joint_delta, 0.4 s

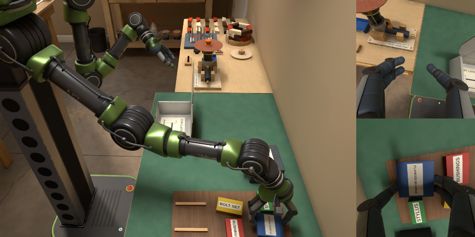R joints 16 46 49 1 -53 162, 768 -442 55, -1 -19 -98, -100 4 0, 67, tips 0 -42 145, 12 43 147, -12 42 146. L joints 37 -12 143 61 -108 76, 428 304 173, 65 3 -76, 9 -100 3, 45, tips 0 32 146, 12 -30 147, -12 -30 147. Torso joints 637. Base. Camera 547 -896 813, -6 77 -64, 100 6 -3

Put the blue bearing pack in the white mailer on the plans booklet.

R495364805588317371486t500510499i500490499m500491499 L501500500501500499499t500500500i500500500m500500500 B500500500
